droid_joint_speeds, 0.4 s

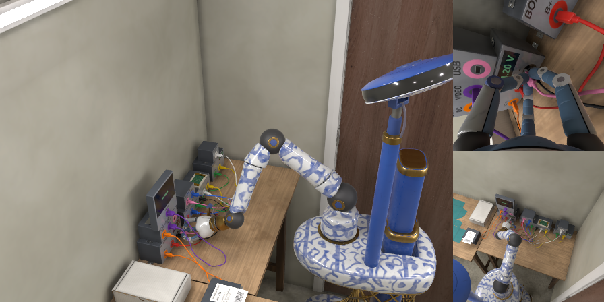R joints 12 49 37 116 39 -55 145, 666 97 889, 86 -12 -49, -47 16 -87, 8, tips 0 -7 143, 14 1 146, -12 6 146. Torso joints 507. Base. Camera 140 1453 2189, 20 -82 -54, -98 -21 -4

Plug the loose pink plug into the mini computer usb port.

[0.00, 0.05, -0.02, 0.00, -0.09, -0.03, 0.03, 1.00, 0.000, 0.000, 0.000, 0.000, 0.000, 0.000, 0.000, 0.000, 0.000, 0.000, 0.000, 0.000, 0.000]
